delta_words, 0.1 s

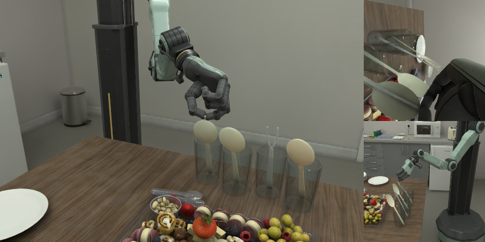R 61 270 719, -18 63 -76, 97 0 -23, 0, tips 22 47 129, 25 63 131, 8 53 89, -14 48 79. Camera 490, 0 36 93, 100 -1 0

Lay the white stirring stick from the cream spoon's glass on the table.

R up 2 near 1t501506497i501493495m500500497r500500497
